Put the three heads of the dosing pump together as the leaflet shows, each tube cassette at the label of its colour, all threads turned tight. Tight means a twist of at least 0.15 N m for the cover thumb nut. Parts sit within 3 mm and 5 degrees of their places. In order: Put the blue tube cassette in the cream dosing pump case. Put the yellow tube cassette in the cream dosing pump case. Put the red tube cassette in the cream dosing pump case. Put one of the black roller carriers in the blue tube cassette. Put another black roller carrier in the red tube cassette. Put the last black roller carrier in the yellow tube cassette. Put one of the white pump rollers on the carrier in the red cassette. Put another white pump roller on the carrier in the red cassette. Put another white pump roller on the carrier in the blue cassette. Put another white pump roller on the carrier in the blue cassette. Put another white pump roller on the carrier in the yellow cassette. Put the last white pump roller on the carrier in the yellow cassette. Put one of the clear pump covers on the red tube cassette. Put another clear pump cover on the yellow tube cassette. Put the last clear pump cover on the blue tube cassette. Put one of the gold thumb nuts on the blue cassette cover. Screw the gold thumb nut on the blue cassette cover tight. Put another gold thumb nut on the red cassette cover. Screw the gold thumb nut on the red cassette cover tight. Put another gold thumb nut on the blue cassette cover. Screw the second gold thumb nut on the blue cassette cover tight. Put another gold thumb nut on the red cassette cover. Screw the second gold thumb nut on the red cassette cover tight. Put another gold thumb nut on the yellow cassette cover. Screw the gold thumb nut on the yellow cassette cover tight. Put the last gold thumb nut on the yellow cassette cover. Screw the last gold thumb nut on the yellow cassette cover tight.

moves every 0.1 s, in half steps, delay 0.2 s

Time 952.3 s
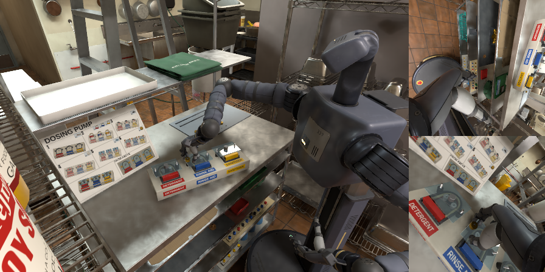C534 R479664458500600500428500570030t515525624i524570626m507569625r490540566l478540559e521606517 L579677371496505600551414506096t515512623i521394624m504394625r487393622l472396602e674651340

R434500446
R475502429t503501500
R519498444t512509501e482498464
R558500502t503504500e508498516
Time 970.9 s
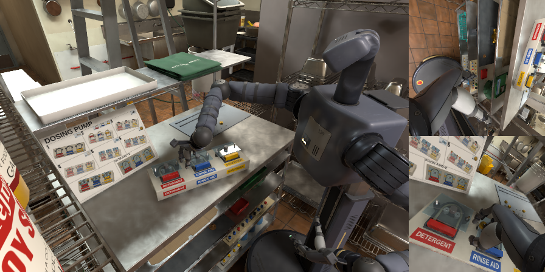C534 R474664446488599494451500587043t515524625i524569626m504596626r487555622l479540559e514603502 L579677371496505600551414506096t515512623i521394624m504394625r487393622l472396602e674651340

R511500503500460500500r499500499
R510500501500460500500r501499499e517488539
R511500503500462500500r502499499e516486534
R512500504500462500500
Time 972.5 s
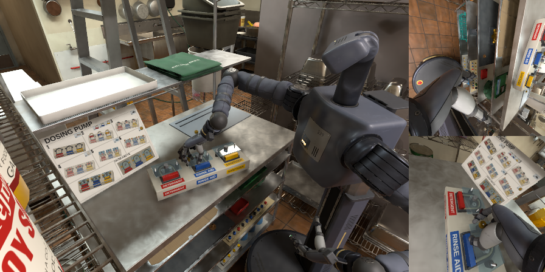C534 R481664449498599487402500518043t515524625i524569626m504596626r487555622l479540559e529599528 L579677371496505600551414506096t515512623i521394624m504394625r487393622l472396602e674652339

Rm500487500r501507499
R500500500r501507499
Rm500489499r501508500
Rm500485498r501510501
Rr501512503
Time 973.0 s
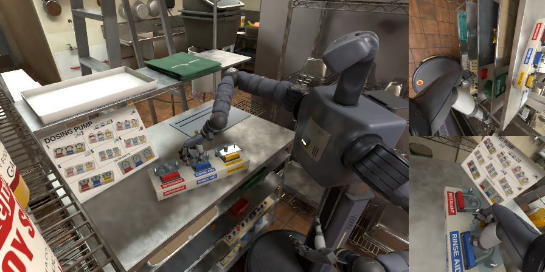C534 R481664449498599487402500518039t515524625i524569626m504589626r488558619l479540559e529599528 L579677371496505600551414506096t515512623i521394624m504394625r487393622l472396602e674652340

Rr501514504
Rr500514504
Rr498514504
Rr497514504
Rr496514504
Rr497514504
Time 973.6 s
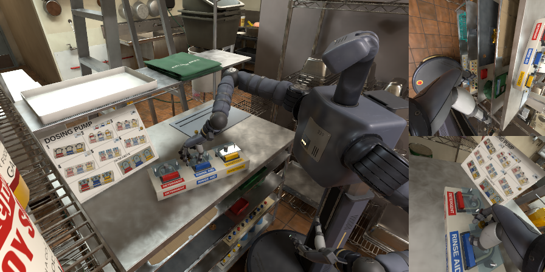C534 R481664449498599487402500518038t515524625i524569626m505587626r488560619l479540559e529599528 L579677371496505600551414506096t515512623i521394624m504394625r487393622l472396602e674652340

R498502504500502500500r498514504
R494502501500516500500r501515504
R490504499500532500500r503515503
R489504497500540500500r503515503
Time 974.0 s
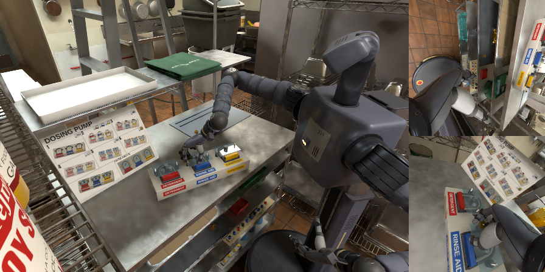C534 R481664449497599487402500522037t515524625i524569626m506586626r487561620l479540559e527599526 L579677371496505600551414506096t515512623i521394624m504394625r487393622l472396602e674652340

R488504496500540500500r504515503
R486504497499540498500e474500457
R486502497500540500500
R485502498500540500500r501515503
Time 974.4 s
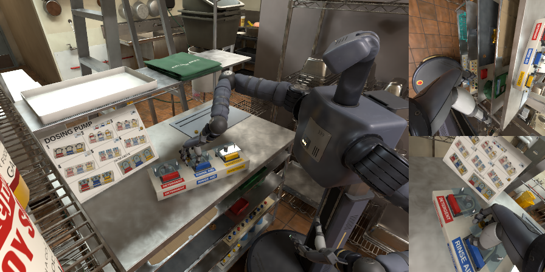C534 R479664447493599488413500549037t515524625i524569626m508584626r489562619l479540559e522600518 L580677371496505600551414506096t515512623i521394624m504394625r487393622l472396602e674652340

R484502500500538500500r500515503
R488502503500526500500r499514503
Rr499514503
Rr500514503
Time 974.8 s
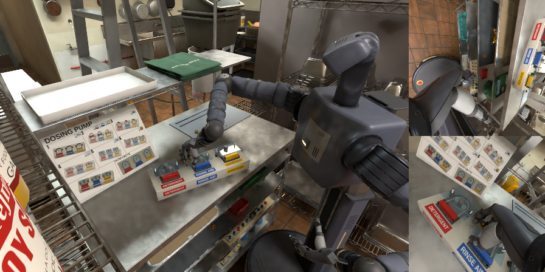C534 R477664446491599490428500569036t515524624i524569626m508582626r487562619l479540559e518601511 L580677371496505600551414506096t515512623i521394624m504394625r487393622l472396602e674652339

Rr501515503
R497504507501504502500r503515503
R491504505501518502500
R487502506500532500500r504515503
R484502505500540500500e487504471
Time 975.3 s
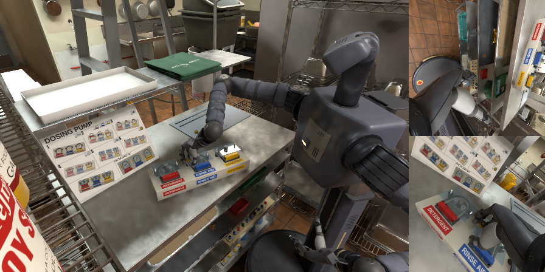C534 R477664446490599491430500571036t515524624i524569626m508582626r487563619l479540559e517601509 L580677371496505600551414506096t515512623i521394624m504394625r487393622l472396602e674652339

R481504507500542500500e487500468
R481504507499542503500e488508470
R482504509501538502500r504513503e492514475
R485504509500524500500r504511503e495506484
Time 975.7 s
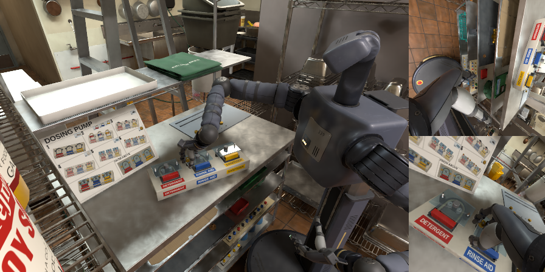C534 R475664446488599494456500590035t515524624i524569626m510580625r487565620l479540559e514602501 L580677371496505600551414506096t515512623i521394624m504394625r487393622l472396602e674652340

Rr504509503
Rr504507503
Rr504506502
Rm500501499r503495501
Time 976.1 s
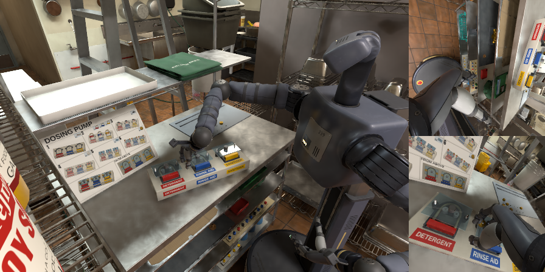C534 R474664446487599495465500594033t515524625i524569626m510577625r486566621l479540559e513603499 L580677371496505600551414506096t515512623i521394624m504394625r487393622l472396602e674652340

Rm502513501r503493501
Rm502515502
Rm501515502
Rm501514500r500499501
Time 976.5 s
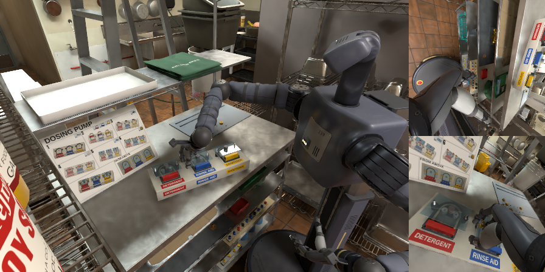C534 R473664446487599495465500594033t515524625i524569626m511578624r488560622l479540559e513603499 L580677371496505600551414506096t515512623i521394624m504394625r487393622l472396602e674652340

Rm501509498r501499501
Rm501504499r501497501
Rm500499499r501497500
Rr501497500
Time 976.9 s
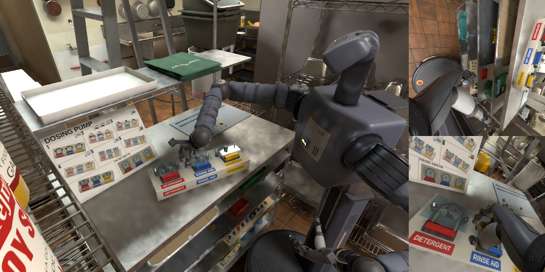C534 R473664447487599495465500594043t515524624i524569626m512597625r489555622l479540559e513603499 L579677371496505600551414506096t515512623i521394624m504394625r487393622l472396602e674652340

Rr500498500
hold
Rm497500501
Rm495500501
R500498500m494501501
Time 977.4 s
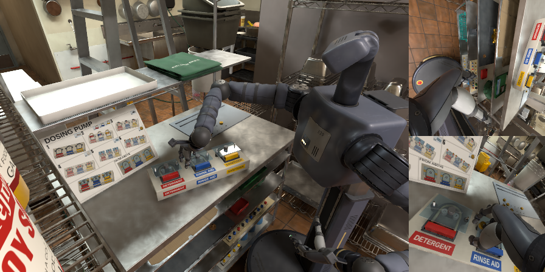C534 R473664447487599495465500594042t515524624i524569626m511595625r490552622l479540559e513603499 L579677371496505600551414506096t515512623i521394624m504394625r487393622l472396602e674652340

R500484500e500480496
R500470500m497500500e501462497
R502476499e501472497
hold
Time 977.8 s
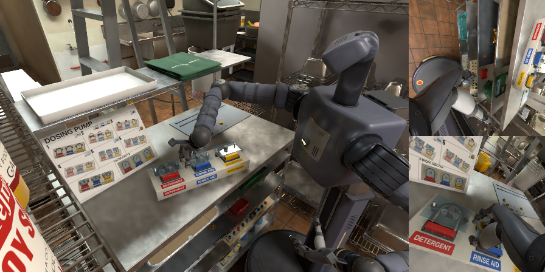C534 R473662447487599495465500594043t515524624i524569626m506596626r490551622l479540559e513599499 L579677371496505600551414506096t515512623i521394624m504394625r487393622l472396602e674652339

hold
hold
R500486500i500501500m502492500r500483476e501482497
R500476504m502488500r500485450e504466502
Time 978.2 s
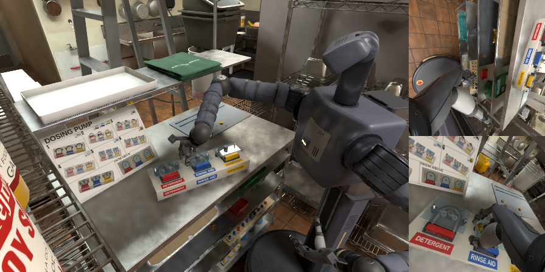C534 R473660447487599495465500594043t515524624i524569626m504596625r490551622l479540559e513598499 L579677371496505600551414506096t515512623i521394624m504394625r487393622l472396602e674652339

R503484528m501488500r500495449e511474526
R506502560m500488500r500506471e519492550
R507512587501498497500m500488500e529500571
R507516604502496496500m500488500
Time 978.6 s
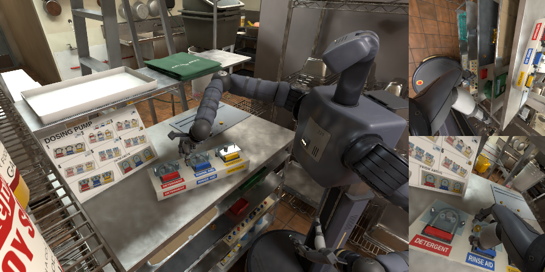C534 R473657451487599495465500594037t515524624i524570626m506583626r490538570l479540559e516593505 L579677371496505600551414506096t515512623i521394624m504394625r487393622l472396602e674652340

R510518609501496494500t501508498i499496499m500498499r500500499
R511520606501496494500t501500500i499500500m500497500
R512524603502498496500t500498500i500501500m500497500e553508575
R510526604504498495500e557504570
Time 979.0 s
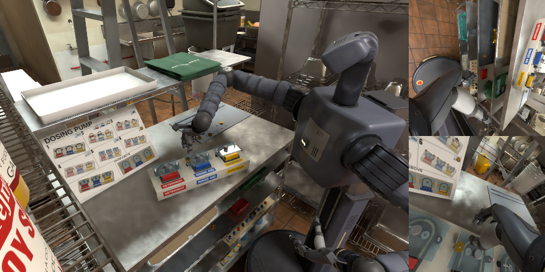C534 R475661473490599496463500593027t515528624i523568625m506573625r490540566l478540559e526595523 L579677371496505600551414506096t515512623i521394624m504394625r487393622l472396602e674652339

R508524605502498496500m500498500e562514567
R510524604501498494500e566522565
R510522604502496496500
R511524606504496495500
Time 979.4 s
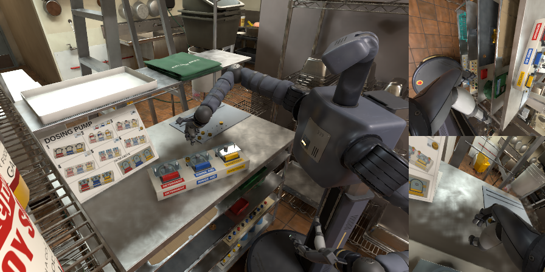C534 R478667499494600497461501592030t515524624i524570625m506569625r490540566l478540559e539598538 L579677371496505600551414506096t515512623i521394624m504394625r487393622l472396602e674652339

R511526606504498495500
R508524605502498496500
R510524604502498496500
R510524600502498496500
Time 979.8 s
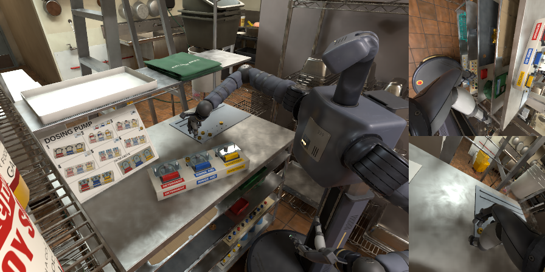C534 R480672523498600499458500591030t515524624i524570625m506569625r490540566l478540559e553602548 L579677371496505600551414506096t515512623i521394624m504394625r487393622l472396602e674652340

R507520585502498499500
R506514564502498499500
R504506533
R501500509
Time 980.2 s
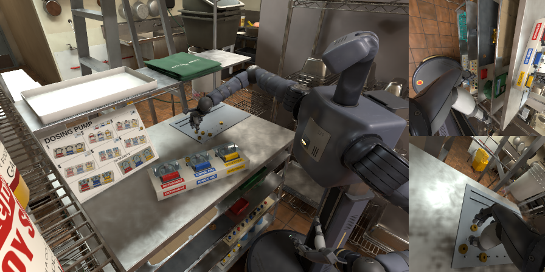C534 R482677541500600500457500590030t515524624i524570625m506569625r490540566l478540559e562604552 L579677371496505600551414506096t515512623i521394624m504394625r487393622l472396602e674652340

hold
hold
hold
hold
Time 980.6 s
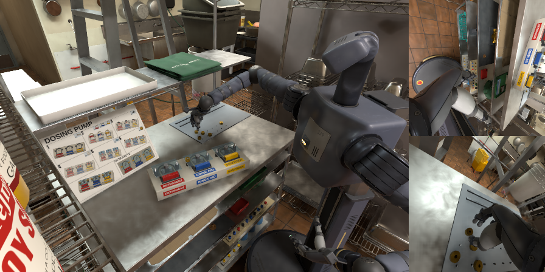C534 R482677543500600500457500590030t515524624i524570625m506569625r490540566l478540559e563604552 L579677371496505600551414506096t515512623i521394624m504394625r487393622l472396602e674652340

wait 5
R501512497498500501500
R501522497
R502526499
R500524500
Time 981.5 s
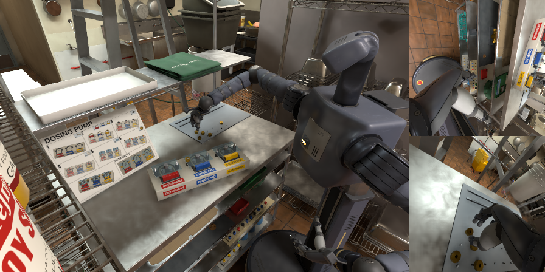C534 R482679542500600500457500590030t515524624i524570625m506569625r490540566l478540559e563604552 L579677371496505600551414506096t515512623i521394624m504394625r487393622l472396602e674652340

R500518500
R500512500e494496499
R500506500e497496499
Re498498501
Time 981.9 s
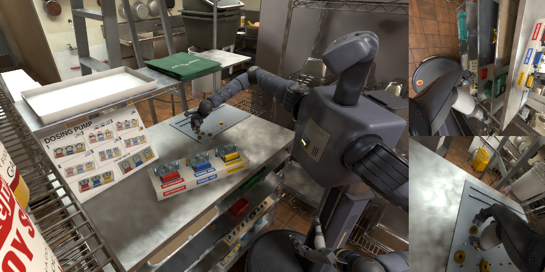C534 R482684542500600500457500590030t515524624i524570625m506569625r490540566l478540559e561604552 L579677371496505600551414506096t515512623i521394624m504394625r487393622l472396602e674652340

hold
hold
hold
hold
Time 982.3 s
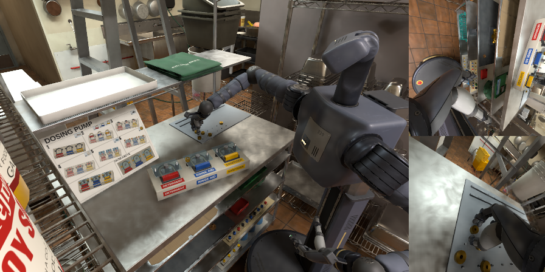C534 R482684542500600500457500590030t515524624i524570625m506569625r490540566l478540559e561604552 L579677371496505600551414506096t515512623i521394624m504394625r487393622l472396602e674652340

hold
Rt500504500i500495500m500495500
hold
Rt500504500i500495500m500495500
Rt500504500i500495500m500495500
Rt500504500i500495500m500495500
Rt500504500i500495500m500494500
